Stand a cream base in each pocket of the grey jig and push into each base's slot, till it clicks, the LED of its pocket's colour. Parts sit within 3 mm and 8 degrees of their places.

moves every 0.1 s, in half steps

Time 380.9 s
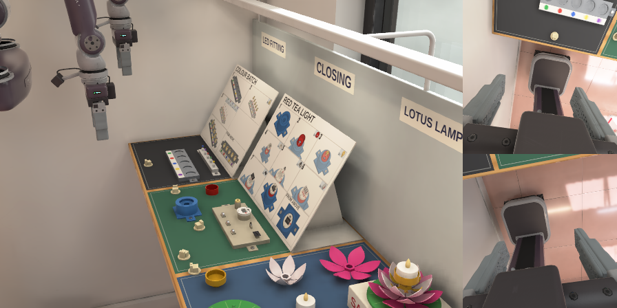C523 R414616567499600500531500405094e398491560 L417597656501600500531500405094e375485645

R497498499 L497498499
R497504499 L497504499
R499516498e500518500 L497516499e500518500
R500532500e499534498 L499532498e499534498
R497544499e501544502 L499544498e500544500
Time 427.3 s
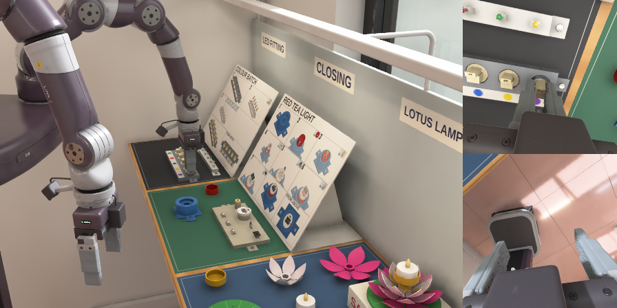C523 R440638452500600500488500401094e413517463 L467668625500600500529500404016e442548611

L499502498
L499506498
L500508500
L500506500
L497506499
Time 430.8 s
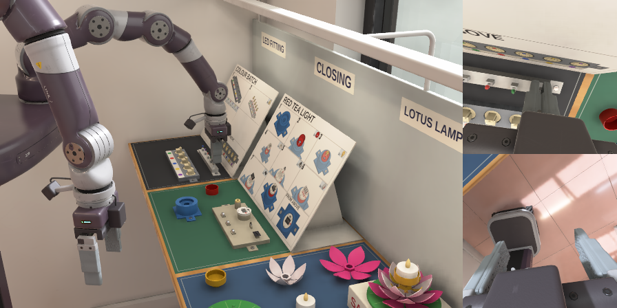C523 R440638452500600500488500401094e413517463 L487666636500600500529500404004e446557614

hold
L499496498
L499484498
L499470498
L497460499
L493458500
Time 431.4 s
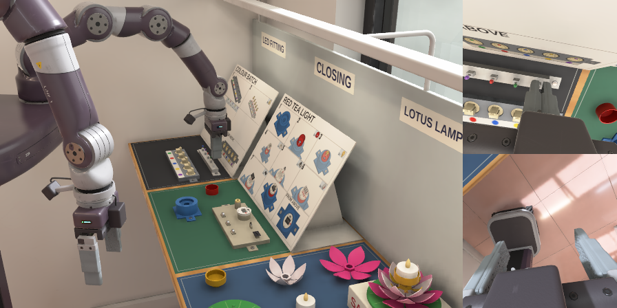C523 R440638452500600500488500401094e413517463 L488661636501600501529500404004e446553613

L471466500
L446476503
L427486504
L421492505
L439496503
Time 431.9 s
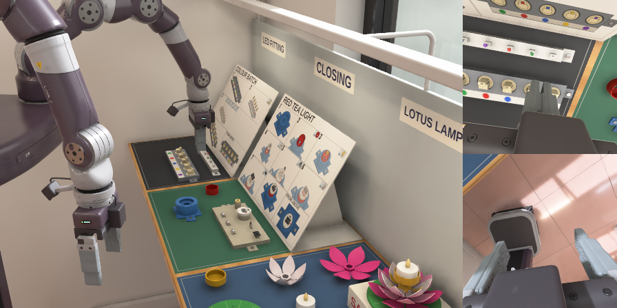C523 R440638452500600500488500401094e413517463 L473656637501600501529500404004e439542615

L460498501
L481500501
L493500500
hold
hold
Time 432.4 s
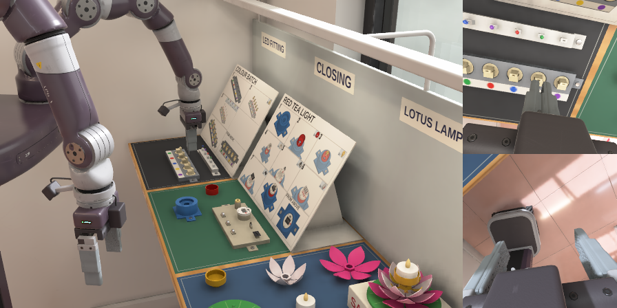C523 R440638452500600500488500401094e413518463 L468656637500600500529500404004e437540616

L496508498
L496520498500498500500
L497524499
L499522498
L500516500
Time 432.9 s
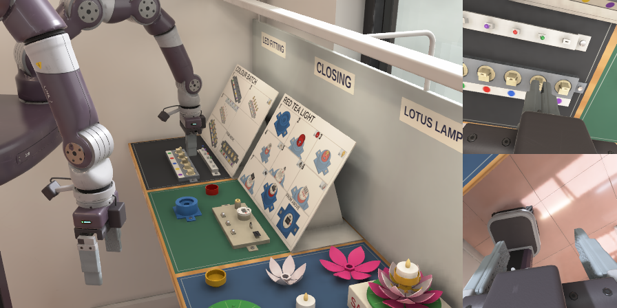C523 R440638452500600500488500401094e413517463 L468661637500600500530500404004e438544617

L497512499
L497508499
L499510498
L499514498
L497516499
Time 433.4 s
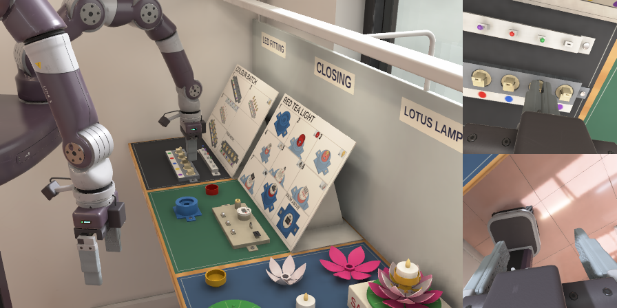C523 R440638452500600500488500401094e413517463 L468665637500600500530500404004e439548618

L497514499
L497512499
hold
hold
hold
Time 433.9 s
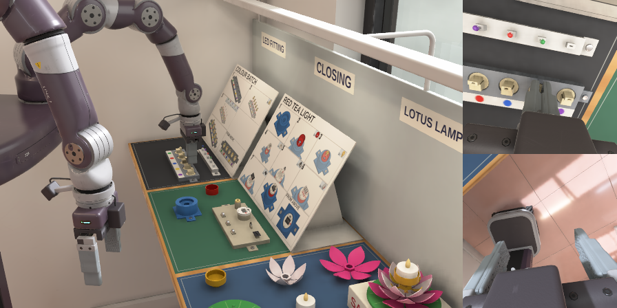C523 R440638451500600500488500401094e413517463 L468667637500600500530500405004e439550618

L499498498
L499492498
hold
hold
hold
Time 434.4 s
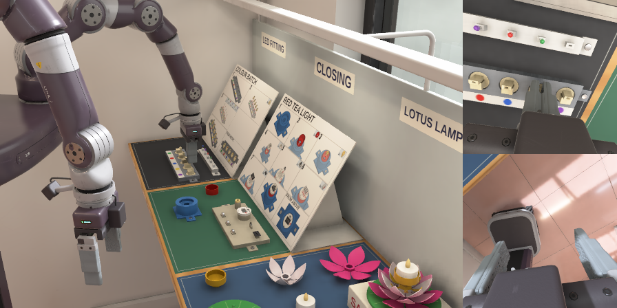C523 R440638452500600500488500401094e413517463 L468666637500600500530500405004e439549618

hold
L497502499
L497504499
hold
L499500498500500500512
hold
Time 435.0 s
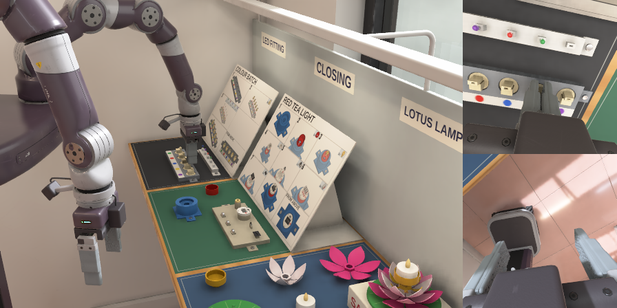C523 R440638452500600500488500401094e413517463 L468667637500600500530500405017e440549618

hold
hold
L498494501
L497482499
L503472501500500500508
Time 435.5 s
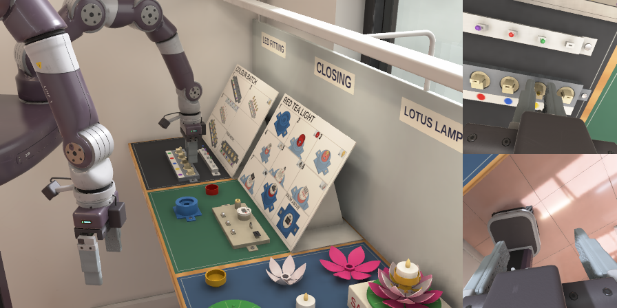C523 R440638452500600500488500401094e413517463 L468665637500600500530500405016e439548618

L525474512
L550478524
L562490527
L564498529
L545506520
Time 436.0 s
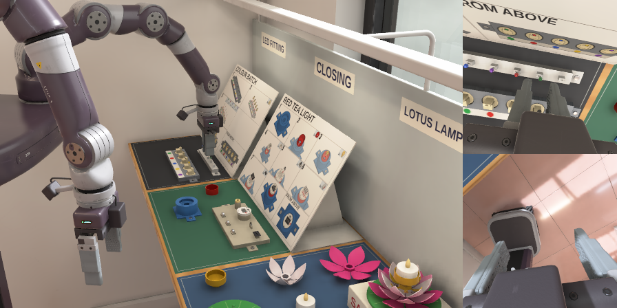C523 R440638452500600500488500401094e413517463 L482662644499600500530500404024e443553618

L527508511501502497500
L511506505
hold
L497498499500500500500
hold
hold
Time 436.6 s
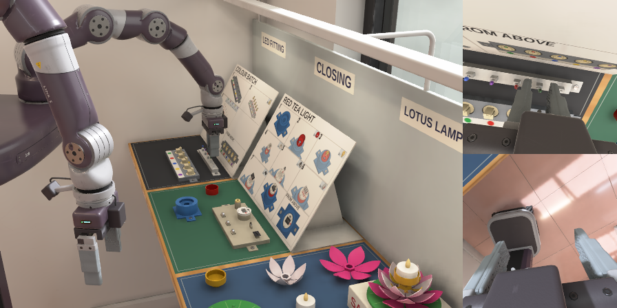C523 R440638452500600500488500401094e413517463 L485663645500600500529500404024e444557619

L499504498500500500490
L501510497
L501512497
L499508498
hold
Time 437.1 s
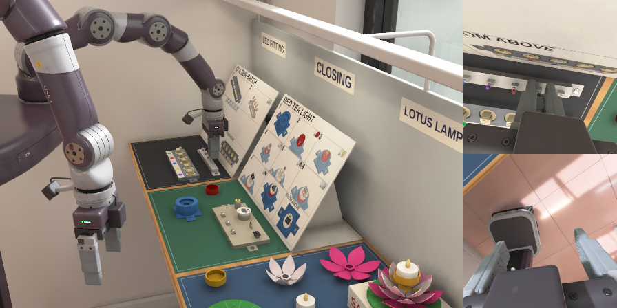C523 R440638452500600500488500401094e413517463 L485666645500600500529500404014e444559619

hold
L496498498502500499486
hold
L499498498
hold
L499496498
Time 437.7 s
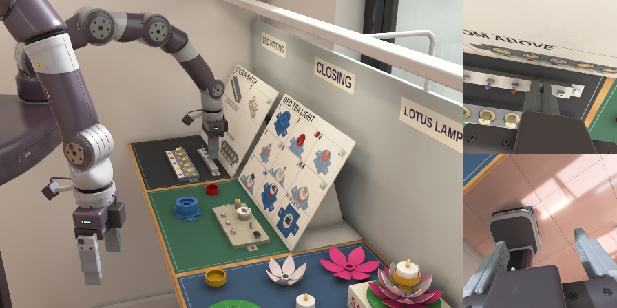C523 R440638452500600500488500401094e413517463 L485666645500600500529500404004e444559618

L499484498
L497470499
L498460501
L494458502
L481466515
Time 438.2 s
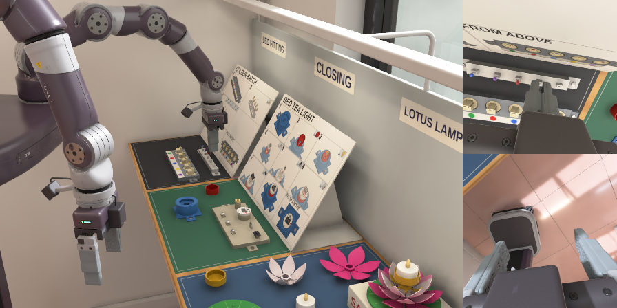C523 R440638452500600500488500401094e413517463 L485659645500600501529500404004e443552618

L464476532498500501500
L449486549
L438494557
L434496562
L431498562
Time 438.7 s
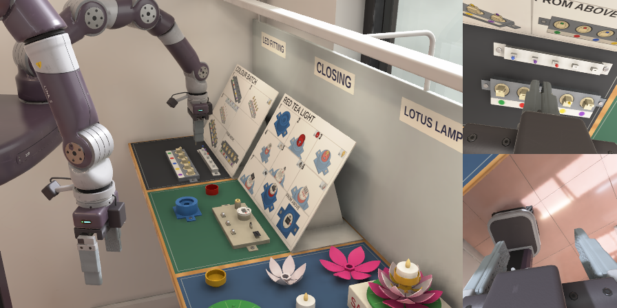C523 R440638452500600500488500401094e413517463 L471655658500600500529500404004e435548627

L439498556
L448498548
L462498533
L476498521
hold
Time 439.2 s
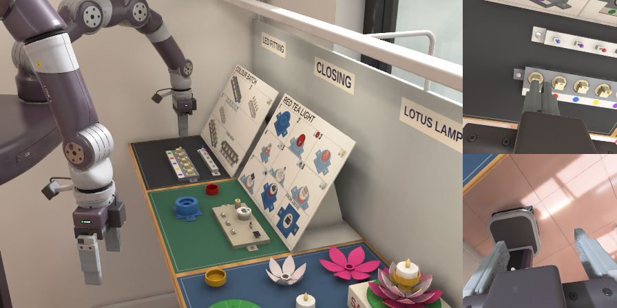C523 R440638452500600500488500401094e413518463 L458656670500600500529500404004e427548634

L496496501
hold
hold
L497508499
L497520499
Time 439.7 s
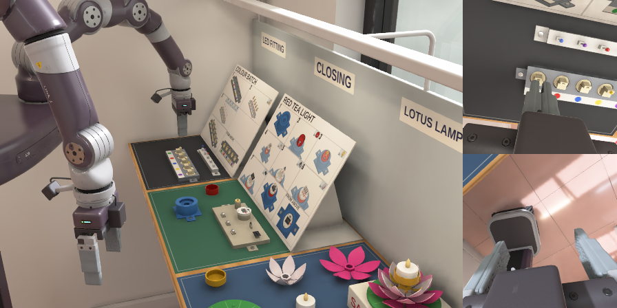C523 R440638452500600500488500401094e413518463 L458656670500600500529500404004e427549634

L499524498
L499520498
L499514498
L496510498
L497508499
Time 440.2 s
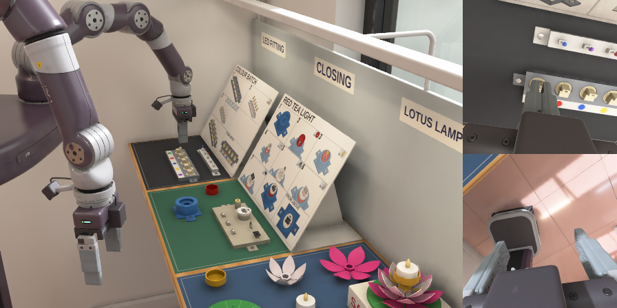C523 R440638452500600500488500401094e413518463 L458662670500600500529500404004e428553635

L499510498
L499514498
L499516498
L497514499
L497512499
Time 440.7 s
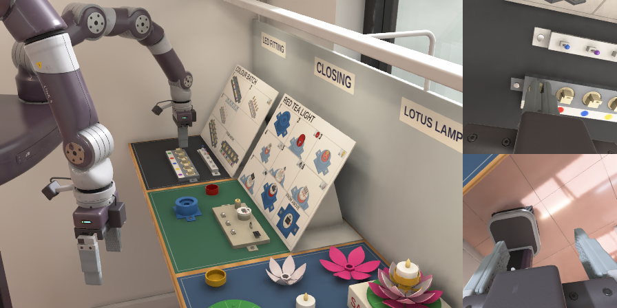C523 R440638452500600500488500401094e413518463 L458666670500600500529500404004e428557635

hold
hold
hold
L498496497
L498492497
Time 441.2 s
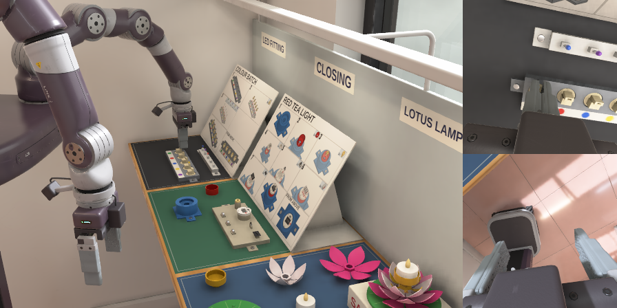C523 R440638452500600500488500401094e413518463 L458667670500600500529500404004e428558635

hold
hold
hold
hold
L497500499
L497502499
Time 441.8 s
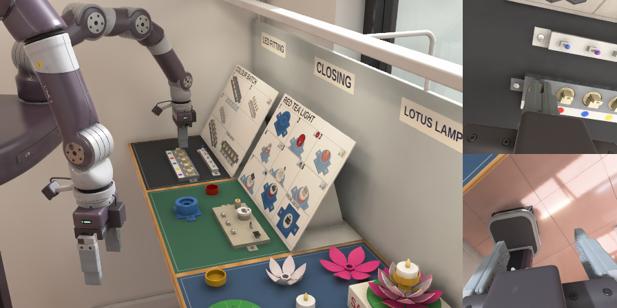C523 R440638452500600500488500401094e413517463 L458666670500600500529500404004e428557635

L499502498
L499500498500498500512
hold
hold
hold
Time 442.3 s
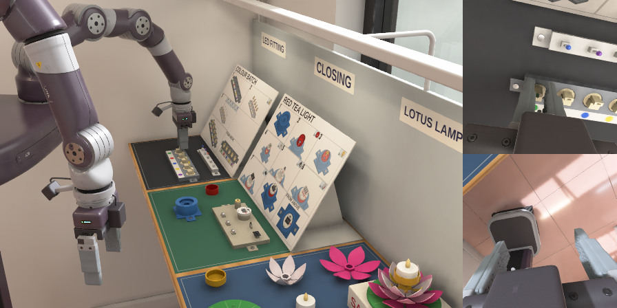C523 R440638452500600500488500401094e413518463 L458667670500600500529500404016e428558635

L499494498
L499482498
L503472501499500498508
L527472501
L555478499500500500500
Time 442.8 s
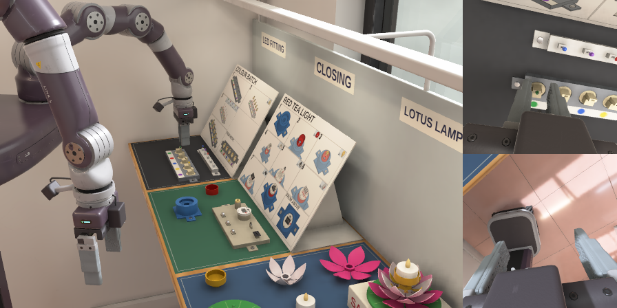C523 R440638452500600500488500401094e413518463 L461663671500600499529499404024e429556635

L569490499
L570498500502502499500
L553504500
L532506500
L512504499
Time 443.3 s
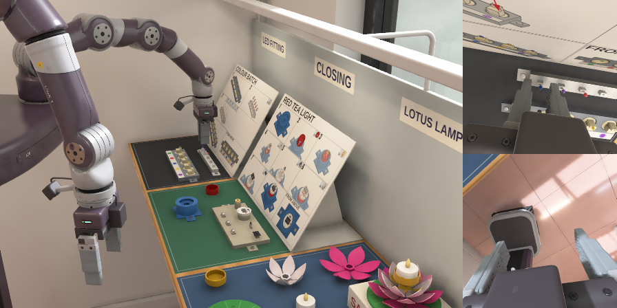C523 R440638452500600500488500401094e413517463 L477663671500600500529500404024e436565632

hold
hold
L497498499500500500500
hold
hold
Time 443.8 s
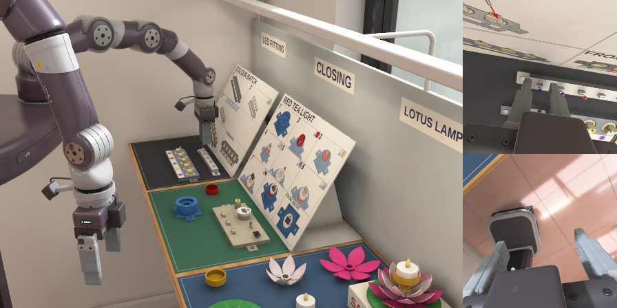C523 R440638452500600500488500401094e413517463 L477663671500600500529500404024e436566632

hold
hold
L498496497
hold
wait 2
L498504497500500500490
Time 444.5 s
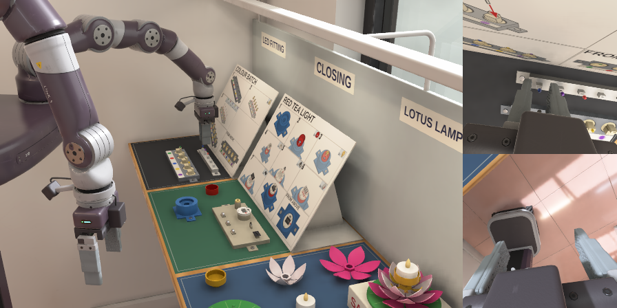C523 R440638452500600500488500401094e413517463 L477663671500600500529500404024e436566632

L498512497
L498512497
L499506498
L499502498
hold
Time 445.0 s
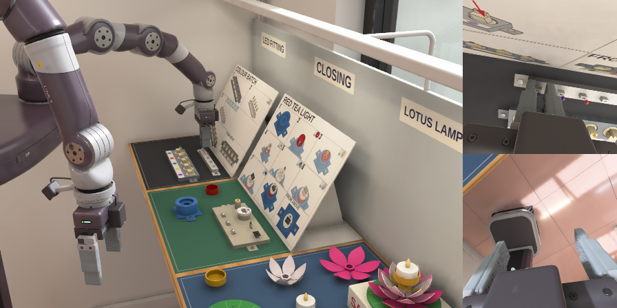C523 R440638452500600500488500401094e413517463 L477666671500600500529500404014e436568632

hold
L497496499500500500486
hold
hold
L499498498
L499490498
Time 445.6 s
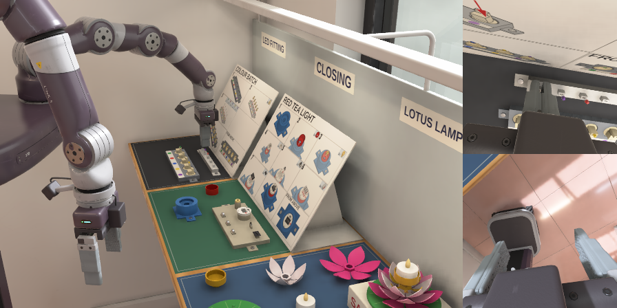C523 R440638452500600500488500401094e413517463 L477666671500600500529500404004e436569632

L499478498
L499466498
L496458498
L491460487
L481468469500500500500
